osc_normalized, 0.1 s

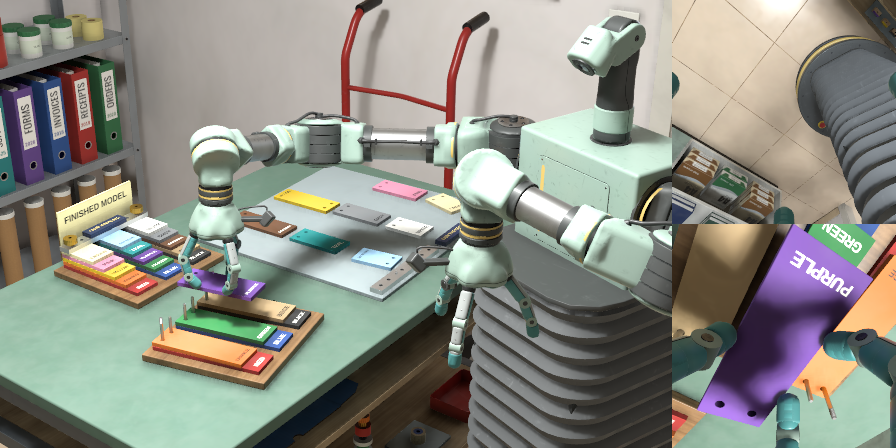R 596 -361 953, 7 5 -100, 82 56 8, 62, tips 0 -44 146, 30 21 146, -30 21 146. L 428 150 1050, 0 0 -100, 0 -100 0, 142, tips 0 82 147, 71 -41 147, -71 -41 147. Base. Camera 1285 1147 1840, -48 -77 -43, -85 53 -1

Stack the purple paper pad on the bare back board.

[0.005, 0.005, -0.046, 0.000, 0.000, 0.000, 0.33, 0.000, 0.000, 0.000, 0.000, 0.000, 0.000, 0.000, 0.000, 0.000, 0.000, 0.000, 0.000, 0.000, 0.000, 0.000, -1.00, 0.000, 0.000, 0.000, 0.000, 0.000, 0.000, 0.000, 0.000, 0.000, 0.000, 0.000, 0.000]
